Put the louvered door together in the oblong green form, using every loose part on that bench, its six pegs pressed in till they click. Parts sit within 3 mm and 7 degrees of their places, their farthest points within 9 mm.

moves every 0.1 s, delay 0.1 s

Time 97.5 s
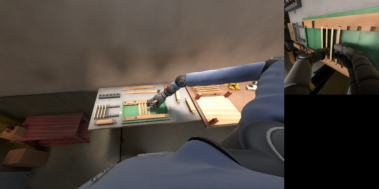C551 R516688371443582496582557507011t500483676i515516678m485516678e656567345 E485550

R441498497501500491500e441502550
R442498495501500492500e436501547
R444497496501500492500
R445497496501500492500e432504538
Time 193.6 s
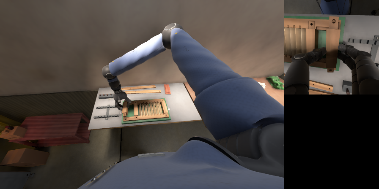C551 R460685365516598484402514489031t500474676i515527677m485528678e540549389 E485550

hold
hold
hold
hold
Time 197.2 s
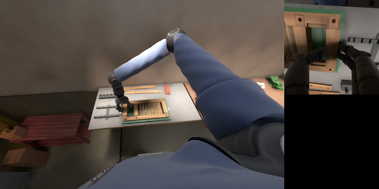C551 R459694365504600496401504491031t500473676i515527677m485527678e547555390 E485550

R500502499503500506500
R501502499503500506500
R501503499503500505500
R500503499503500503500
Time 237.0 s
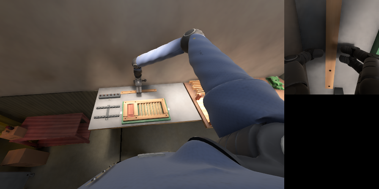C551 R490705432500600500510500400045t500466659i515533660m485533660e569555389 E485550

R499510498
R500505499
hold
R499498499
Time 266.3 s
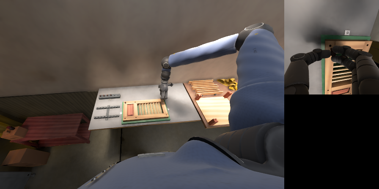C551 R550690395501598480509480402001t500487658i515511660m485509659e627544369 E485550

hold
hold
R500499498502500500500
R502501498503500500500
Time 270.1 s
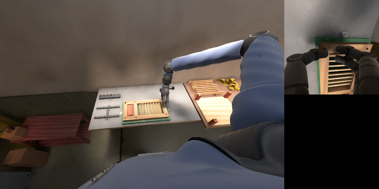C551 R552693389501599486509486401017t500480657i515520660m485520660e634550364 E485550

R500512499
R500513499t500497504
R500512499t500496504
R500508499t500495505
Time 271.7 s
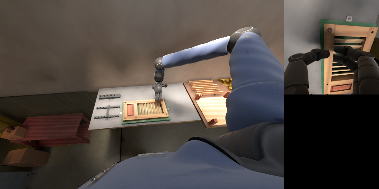C551 R533689393502599486509485401010t500483658i515516659m485516659e621549373 E485550

R443499509499500500500
R443499508
R443498508e449504518
R441498508500500501500
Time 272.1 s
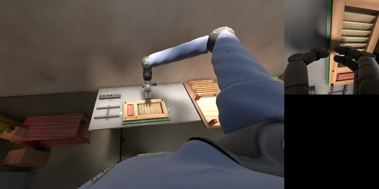C551 R510689397502599484508484402013t500482659i515517660m485517660e600551382 E485550

R442499509
R443499508499500500500
R442498508
R442498509e444505507
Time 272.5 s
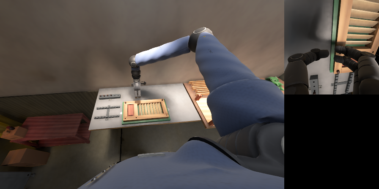C551 R486689401502598482509482402013t500482659i515517660m485517660e578553387 E485550

R442499509500500501500e445506505
R443499508e445507503
R443499508
R442498508500500500500
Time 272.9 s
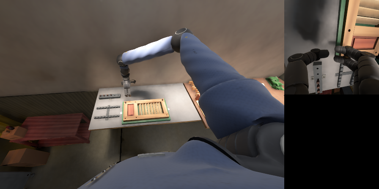C551 R462689405502598481509481402013t500482659i515517660m485517660e555555389 E485550

R442499508
R442498508500500501500
R443498509500500501500
R443500509
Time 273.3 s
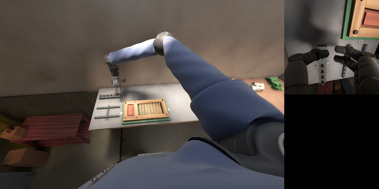C551 R439689409502598480509480402013t500482659i515517660m485517660e531558387 E485550

R447504507500500500500
R454510505
R470515503
R486517501
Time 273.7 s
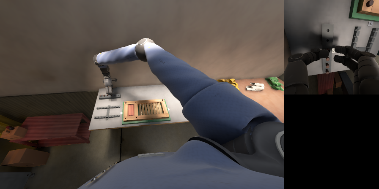C551 R418692413502598479509479403013t500482659i515517660m485517660e506563380 E485550

R497512501
R500504500
hold
hold
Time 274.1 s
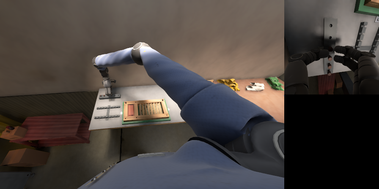C551 R416696413502598480509480403013t500482659i515517660m485517660e500567377 E485550

R500504499
R500510499
R500512499
R500510498
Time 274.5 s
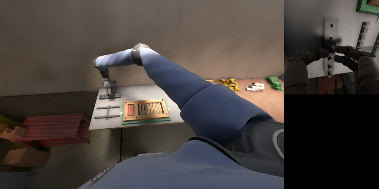C551 R416699414502598480509480403013t500482659i515517660m485517660e500569377 E485550

R500508499
R500507498
hold
hold
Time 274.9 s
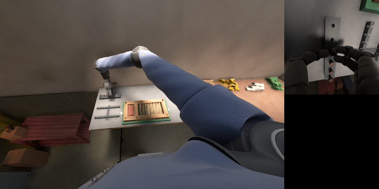C551 R416703414502598480509480403013t500482659i515517660m485517660e499571376 E485550

hold
Rt500506500i500495500m500496500
hold
Rt500505500i500495500m500495500
Rt500499500i500495500m500501500
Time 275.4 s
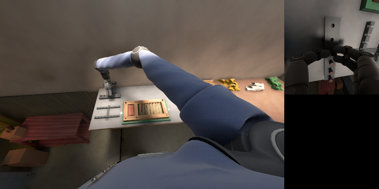C551 R416703414502598480509480402006t500486659i515514660m485515660e499572376 E485550

Ri500495500m500501500
Ri500495500
Rt500502499i500500499m500498500
Rt500504498i500500499m500497499
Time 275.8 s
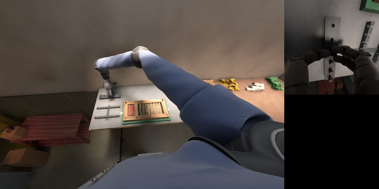C551 R416703414502598480509480402005t500484659i515509660m485515660e499572376 E485550

Rm500497499
Ri500498499
R500495498t500503499m500497499
R500488498
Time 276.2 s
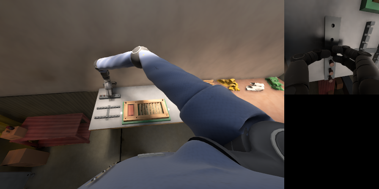C551 R416703414502598480509480402003t500486658i515510660m485514660e499572376 E485550

R501481498
R504477498i500498499m500497499
R515478494
R530484488
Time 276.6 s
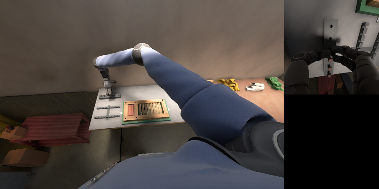C551 R417697413502598480509480402002t500487659i515509660m485513660e502567378 E485550

R543489483
R549492481t500504498i500497499m500496498
R552494480
R551495479t500505498
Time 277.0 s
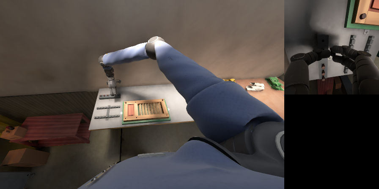C551 R432692408501598481509481402002t500487659i515509660m485513660e523562385 E485550

R551495479m500495498e552495508
R550495479e550492505
R550495480
R550495480
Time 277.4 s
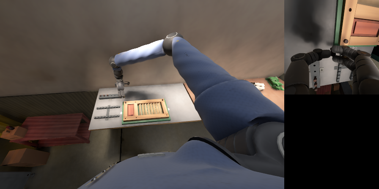C551 R453690399501598481509481402001t500487659i515508660m485513660e547559389 E485550

R550496480t500504498m500496499
R547495481t500503498i500498499
R539498484t500504498
R526503489t500503498
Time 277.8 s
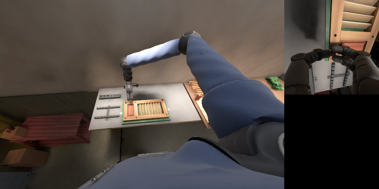C551 R474688391501598480509480402001t500487659i515508660m485513660e569557389 E485550

R512506494t500504498m500496498
R504504496t500503498i500499499
hold
hold
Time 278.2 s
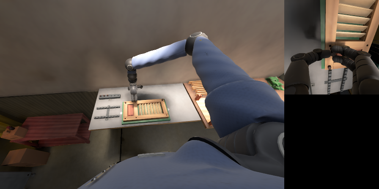C551 R481690389501598480509480402001t500487659i515509660m485513660e575558388 E485550

hold
R500499499
R502501500
R503503500501500500500
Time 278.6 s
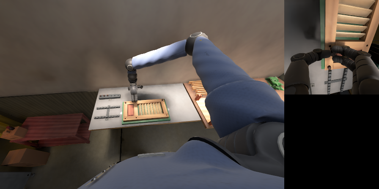C551 R481690388501598480509479403001t500487659i515509659m485513660e576558388 E485550

R502503499
R500503499
R499503499
R499503499
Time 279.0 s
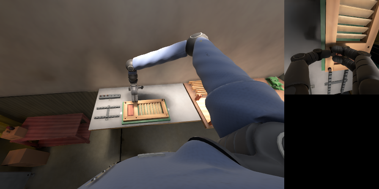C551 R482692389501598480509480402001t500487659i515509659m485513660e576559388 E485550

R499502499
R499502499
hold
hold
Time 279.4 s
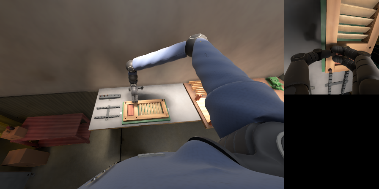C551 R482694389501598480509480402001t500487659i515509659m485513660e576560388 E485550

hold
R499501498
R499503498
R499504498
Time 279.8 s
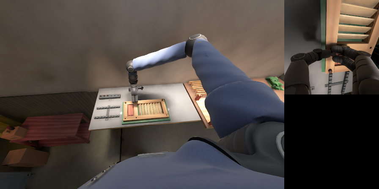C551 R482695389501598480509480402001t500487659i515509659m485513660e576561388 E485550

R499503499
hold
hold
Rt500504498i500499500
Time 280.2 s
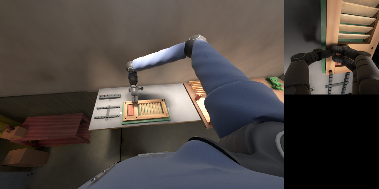C551 R482696389501598480509480402001t500487659i515509659m485513660e575562388 E485550

Rt500503498
Rt500502499m500497499
R499502498t500501500i500499500m500499500
R499504498t500499500i500501500m500501500e498500500
R499505499t500498500i500502500m500502500e495502501
R500503499t500496500i500504500m500503500
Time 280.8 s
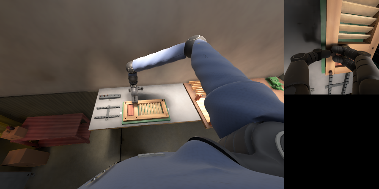C551 R482697389501598480509480402002t500487659i515509659m485513660e575562388 E485550

R500494498t500495500i500505500m500504500
R500484498t500494500i500510501m500507500
R500478497501500500500m500505500
R500480495i500505501m500502500
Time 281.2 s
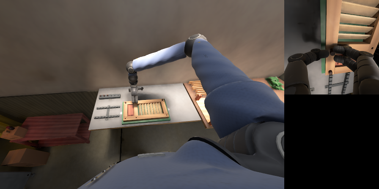C551 R482695388501598480509480402013t500481659i515515659m485518660e576560388 E485550

R500487490502500500500
R501495485503500500500m500499500
R502501484503500500500
R501504487502500500500
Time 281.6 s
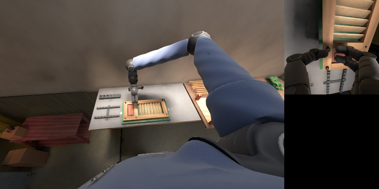C551 R483689385501599483509483402018t500479659i515519660m485520660e578557388 E485550

R500507493501500500500
R499509497
R499510499
R499510499
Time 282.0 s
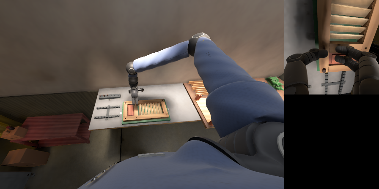C551 R483692382501599485509485401018t500479659i515519660m485520660e578559387 E485550

R500510499
R500512499
R500514499t500496504e497506500
R499513499t500495505e496507500
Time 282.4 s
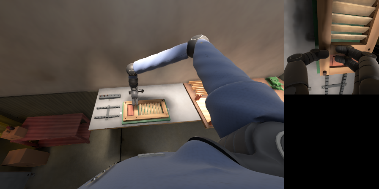C551 R483696383501599486509486401015t500482655i515519660m485520660e578562388 E485550

hold
Rt500493508
R499507497t500491509
Rt500490509
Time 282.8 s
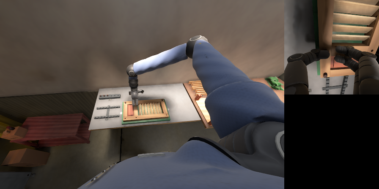C551 R483698384501599487508487401014t500483654i515519660m485520660e577562388 E485550

R499506497t500495507i500498500m500497500
R499497497t500496504i500498499m500499499
R497488498t500498503i500497499m500497499
R488481502t500502500i500496498m500496498
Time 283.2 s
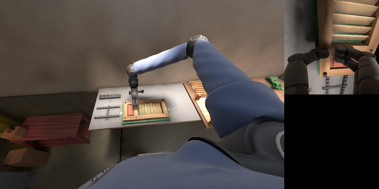C551 R483697383501599486509486401014t500481657i515518660m485518659e577562388 E485550

R478478507i500496499
R465485512499500499500t500503499
R454494515t500498502i500502501m500502502e453499505
R450499517499500500500
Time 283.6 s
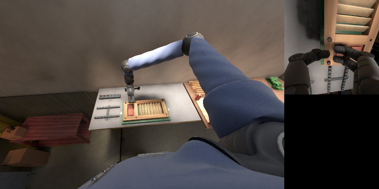C551 R472690387501599485509485402008t500484657i515514659m485515658e570559389 E485550

R450499518499500500500
R451499518
R451499517500500500500
R450498517
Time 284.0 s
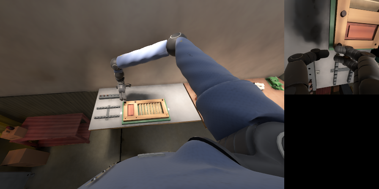C551 R452691395502598483509483402012t500482659i515517660m485517660e550560389 E485550

R450498517500500501500
R449498517e443502491
R450499518500500500500e439504487
R450498518500500500500e438505483
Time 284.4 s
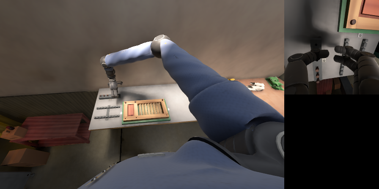C551 R431690403501598481509481402013t500482659i515517660m485517660e527561386 E485550

R451500517
R453502516500500500500
R459507513
R473511508
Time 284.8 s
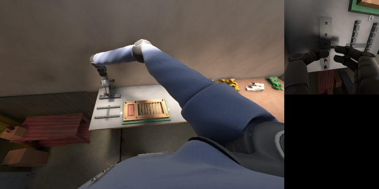C551 R412691411502598479509479403013t500482659i515517660m485517660e502564378 E485550

R487514504501501501500
R498510501
hold
hold
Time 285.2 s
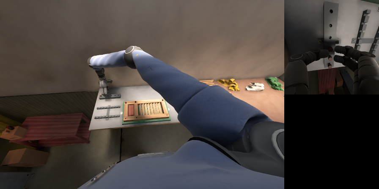C551 R407696413501598480509480402013t500482659i515517660m485517660e490569372 E485550

hold
hold
hold
R499505499e492511495
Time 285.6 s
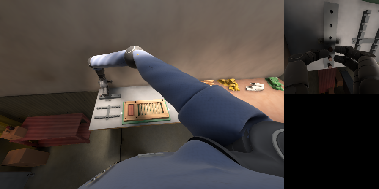C551 R407696413501598480509480402013t500482659i515517660m485517660e491569372 E485550

R500510499
R500512498
R500508499
R500509497
